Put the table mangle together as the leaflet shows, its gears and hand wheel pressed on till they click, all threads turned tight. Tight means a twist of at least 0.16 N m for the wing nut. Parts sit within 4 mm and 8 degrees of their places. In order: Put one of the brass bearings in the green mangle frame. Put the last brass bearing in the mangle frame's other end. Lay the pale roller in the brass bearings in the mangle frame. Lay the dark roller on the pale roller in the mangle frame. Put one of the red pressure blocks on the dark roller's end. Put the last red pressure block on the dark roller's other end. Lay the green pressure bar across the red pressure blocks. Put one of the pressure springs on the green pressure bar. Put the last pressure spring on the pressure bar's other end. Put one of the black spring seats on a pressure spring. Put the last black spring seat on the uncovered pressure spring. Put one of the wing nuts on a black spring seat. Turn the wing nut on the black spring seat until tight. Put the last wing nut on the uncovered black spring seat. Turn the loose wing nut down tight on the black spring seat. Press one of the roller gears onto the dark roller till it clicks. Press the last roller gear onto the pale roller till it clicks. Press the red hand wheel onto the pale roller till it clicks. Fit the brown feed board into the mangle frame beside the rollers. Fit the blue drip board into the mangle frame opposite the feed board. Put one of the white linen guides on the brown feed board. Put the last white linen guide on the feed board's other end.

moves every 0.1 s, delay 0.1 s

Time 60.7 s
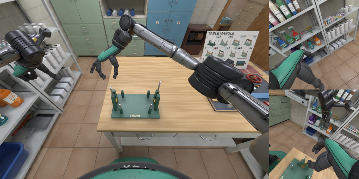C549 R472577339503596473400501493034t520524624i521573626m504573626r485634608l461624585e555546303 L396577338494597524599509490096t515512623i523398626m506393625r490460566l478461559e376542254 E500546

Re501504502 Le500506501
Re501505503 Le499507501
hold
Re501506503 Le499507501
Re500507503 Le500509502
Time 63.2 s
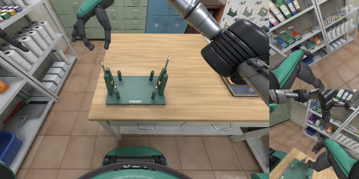C555 R472546328503596473400501493034t520524624i521573626m504573626r485634608l461624585e556533301 L396546326494597524599508490096t515512623i523398626m506393625r490460566l478461559e374522246 E500546

Re500506504 Le501501500
R500500499
Re499506503 Le501501500
Re499506503 Le501501500
Re499507504 Le501503500
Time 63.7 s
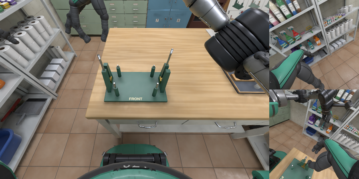C557 R472541325503596473400501493034t520524624i521573626m504573626r485634608l461624585e556530300 L396541324494597524599508490096t515512623i523398626m506393625r490460566l478461559e374517244 E500546

L500499500
Re499505503 Le501502500
hold
R501502500e499506503 Le501502501
Re499503502
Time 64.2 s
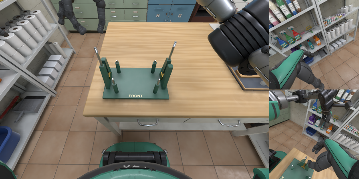C558 R472535323503596473400501493034t520524624i521573626m504573626r485634608l461624585e555527300 L396535322494597524599508490096t515512623i523398626m506393625r490460566l478461559e374512242 E500546

hold
Re500502502 L500500500e501500500
hold
hold
R500499500
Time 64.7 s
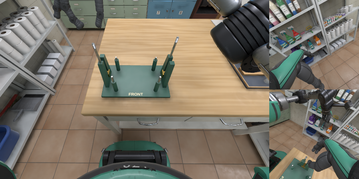C559 R472532321503596473400501493034t520524624i521573626m504573626r485634608l461624585e555526299 L396532320494597524599508490096t515512623i523398626m506393625r490460566l478461559e375510240 E500546

hold
hold
hold
R508500500501504500500 L511501506499504501500t500498501i501499500m500502501e503496507
R517499500501509500500 L524501514498509501500t500493501i501505500m500508500e506491515
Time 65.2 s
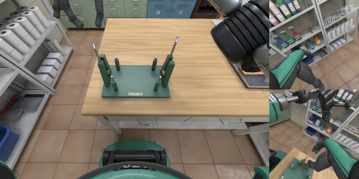C559 R472532321503596473400501493034t520524624i521573626m504573626r485634608l461624585e555526299 L396532320494597524599508490096t515512623i523398626m506393625r490460566l478461559e375510240 E500546

R526498501502514501500 L537501521498513500500t500489501i500509500m500512500e510489524
R530496501503517501500 L544500525498515499500t500488501i500510500m500511500e513486528
R532497501503518500500 L548502526497516500500t500488500i500509499m500512500e516482529
R532497501503518499500 L548501526497517500500t500488500i500510500m500512500e519480528
R532498500503519499500 L548501526498517500500t500489500i500510500m500512500e521481527
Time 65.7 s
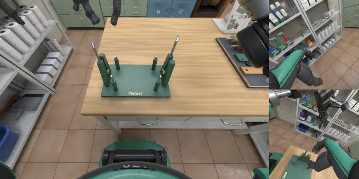C559 R482530321497597477401500515034t520524624i521573626m504573626r485634608l461624585e572528297 L412532329498598521595508470078t515500624i524408626m506406625r490460566l478461559e381502252 E500546

R532498500503519499500 L547502527498517500500t500494500i500502500m500502500r500500499e523482526
R532497501503518499500 L548502527498517500500t500499500i500501500m500501500
R532497501503518499500 L548502527497517500500t500500499i500501500m500501500
R531497501503518498500 L548502527498517500500t500493500i500505500m500506500r500500499l501500499
R531497501503518497500 L547503527498517500500t500499500i500502500m500502500r500500501l501500500e529492525
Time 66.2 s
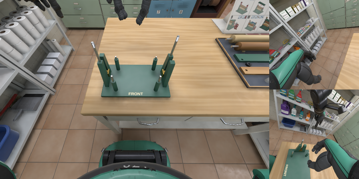C559 R499529322491598485412500547034t520524624i521573626m504573626r485634608l461624585e590528290 L437533343503599515582506443058t515489624i524417626m506416625r490460566l478461559e393494267 E500546

R531497501503518497500 L547505527498517501500t500495500i500502499m500503499r500499500e530493524
R531497500502519498500 L547508527498516501500t500502500i500499500m500499500r500500501l500500501e531497524
R531497500502519498500 L546512526499516501500e530502524
R531498501502518497500 L545518526499516501500e530506523
R531496501502518497500 L543520526499516501500e532508523
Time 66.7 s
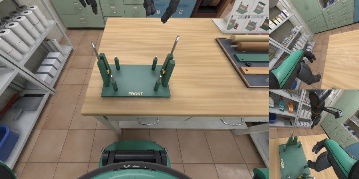C559 R517528323492599494436500577034t520524624i521573626m504573626r485634608l461624585e603526281 L465537358505600508559504419052t515486624i524419625m506419625r490460566l479461560e410491280 E500546

R531497501501518496500 L542523525499515501500e531511521
R530497501501518496500 L542525524499515501500e532515521
R530498501501518496500 L541527523499515501500e534516520
R528497501501517497500 L541528524499514502500
R525498501501515497500 L540528524500514502500
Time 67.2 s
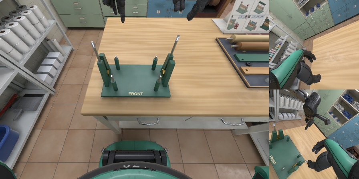C559 R534526323496600498464500593034t520524624i521573626m504573626r485634608l461624585e611523273 L488550370504600503534501406053t515487624i524419626m506419625r490460566l479461560e427498291 E500546

R519499501501512497500 L540528524500514501500
R513499501500508498500 L539528523500514501500
R507498500500504499500 L537526522500513502500
L533522520501512502500
L526516515501509501500
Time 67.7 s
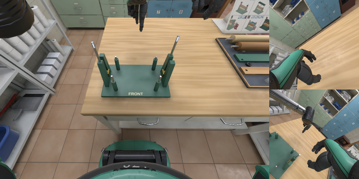C559 R543526324500600500483500598034t520524624i521573626m504573626r485634608l461624585e613522270 L509565381501600499510499400053t515487624i524419626m506419625r490460566l479461560e449511298 E500546

L517511511501506500500e524520499
L508506506501503500500e512513500
hold
L499499501
hold
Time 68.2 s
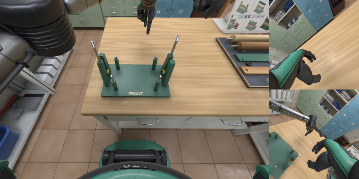C559 R543525324500600500483500599034t520524624i521573626m504573626r485634608l461624585e613522270 L517571386500600499500499400053t515487624i524419626m506419625r490460566l479461560e460519297 E500546

hold
B500497500
B500492500
B500485500
B500479500
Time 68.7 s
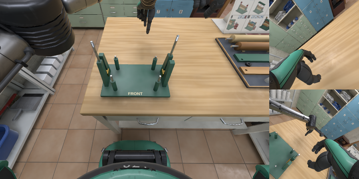C559 R543525324500600500483500598034t520524624i521573626m504573626r485634608l461624585e614522270 L517570386500600500500500400053t515487624i524419626m506419625r490460566l479461560e461519298 E500546

B500473500
B500468500
B500462500
B500457500
B500452500
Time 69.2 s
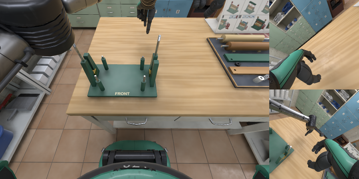C559 R543525324500600500483500598034t520524624i521573626m504573626r485634608l461624585e614522270 L517570386500600500500500400053t515487624i524419626m506419625r490460566l479461560e460519298 E500546

B500448500
B501444500
B501440500
B500437500
B500435500
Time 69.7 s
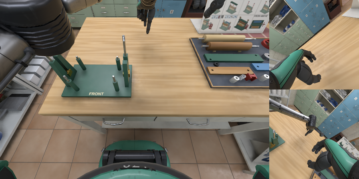C559 R543525324500600500483500598034t520524624i521573626m504573626r485634608l461624585e617522270 L517570386500600500500500400053t515487624i524419626m506419625r490460566l479461560e463519298 E500546

B500434499
B500433500
B500432500
B501432500
B500433500
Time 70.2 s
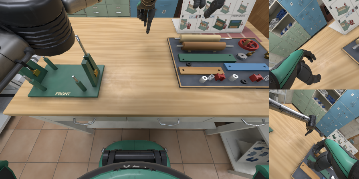C559 R543525324500600500483500598034t520524624i521573626m504573626r485634608l461624585e613522270 L517570386500600500500500400053t515487624i524419626m506419625r490460566l479461560e460519298 E500546

B500434500
B500436500
B500439499
R499500500 B500442499
B501445500
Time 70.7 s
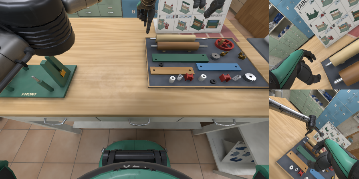C559 R543525324500600500483500598034t520524624i521573626m504573626r485634608l461624585e613522270 L517570386500600500500500400053t515487624i524419626m506419625r490460566l479461560e459519298 E500546

B501449500
B500454500
B500459500
B500464500
B500469500
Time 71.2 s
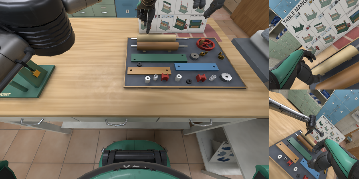C559 R543525324500600500483500598034t520524624i521573626m504573626r485634608l461624585e613522270 L517570386500600500500500400053t515487624i524419626m506419625r490460566l479461560e459519297 E500546

B500475500
B500481500
B500488500
B500494500
hold
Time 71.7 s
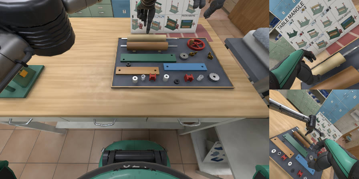C559 R543525324500600500483500598034t520524624i521573626m504573626r485634608l461624585e613522270 L517570386499600500500500400053t515487624i524419626m506419625r490460566l479461560e459519297 E500546

hold
hold
hold
L500511503501501500500
L498522507501502501500e503520500
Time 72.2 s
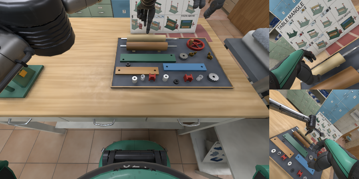C559 R543525324500600500483500598034t520524624i521573626m504573626r485634608l461624585e613522270 L517570386500600500500500400053t515487624i524419626m506419625r490460566l479461560e460519298 E500546

L498528506e504525500
L499527503
L500523501
L500518500e500514499
L501510499
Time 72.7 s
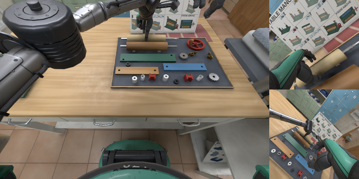C559 R543525324500600500483500598034t520524624i521573626m504573626r485634608l461624585e613522270 L516583388499600501498500400053t515487624i524419626m506419625r490460566l479461560e462528297 E500546

L500504500
hold
hold
hold
hold
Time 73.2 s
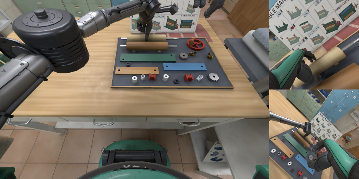C559 R543525324500600500483500598034t520524624i521573626m504573626r485634608l461624585e613522270 L516586388499600501498501400053t515487624i524419626m506419625r490460566l479461560e462530297 E500546

Lt500499500m500501500
Lt500495500i500505500m500505500
hold
Lt500495500i500505500m500505500
Lt500501500i500506500m501505500
Li500506500m501505500
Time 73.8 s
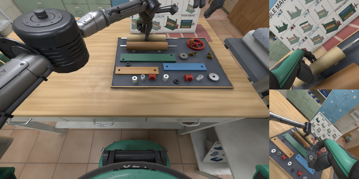C559 R543525324500600500483500598034t520524624i521573626m504573626r485634608l461624585e613522270 L516586388499600501498501400046t515485624i524424626m506424625r490460566l479461560e462530297 E500546

Li500506500m500505500
Li500506500m500505500
Li500501500m500505500
Lt501490499i500504499m500503499r500500499l500500499
L500500499t502475495i499510497m499508496r500500497l500500498
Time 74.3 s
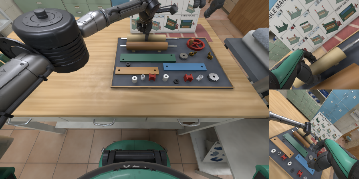C559 R543525324500600500483500598034t520524624i521573626m504573626r485634608l461624585e613522270 L516586388499600501498501400042t515487624i524430626m507431626r490460566l479461560e462530297 E500546

Lt503462490i498517495m499515494l501500497
Lt503462489i498518494m499516493r500500497
L500492500t503462488i498520494m499518493r500500497l501499497
L500480500r500500497
L499465499i497520494r500500497l500500498
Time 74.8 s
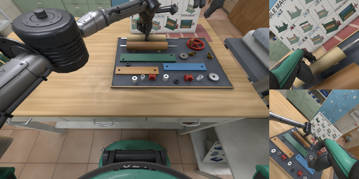C559 R543525324500600500483500598034t520524624i521573626m504573626r485634608l461624585e613522270 L516585388499600501498501400038t515484624i524431625m506431625r490460563l479461556e462530297 E500546

L496452497t504462488m500518493r500500497l500500498
L483453492
L467463485r500499497l500499498
L454473481e435485500
L449476479e435485494
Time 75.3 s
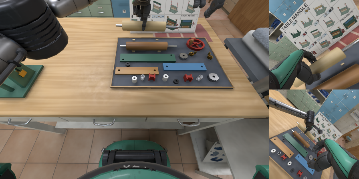C559 R543525324500600500483500598034t520524624i521573626m504573626r485634608l461624585e613522270 L510566385499600501498501400038t515483624i524431626m507431625r490460559l479460553e449521299 E500546

L449478478r500499499l500499499
L450479478
L450478478
L449478478r499499499l500499499e452493479
L449478478e455492476
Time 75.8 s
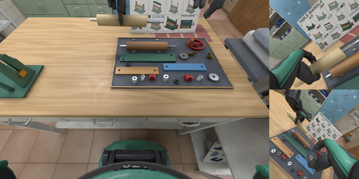C559 R543525324500600500483500598034t520524624i521573626m504573626r485634608l461624585e613522270 L484555375499600502498502400038t515483624i524431626m507431625r490459557l478459552e419517294 E500546

L449478479
L450479479
L450478479
L450478478
L449479478e469500468
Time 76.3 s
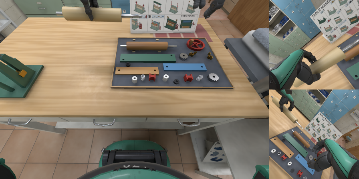C559 R543525324500600500483500598034t520524624i521573626m504573626r485634608l461624585e613522270 L457544364499600501498501400038t515483624i524431626m507431625r490458556l478458551e397515281 E500546

L449479478e472498467
L449479479
L449482479
L449483478
L448487477
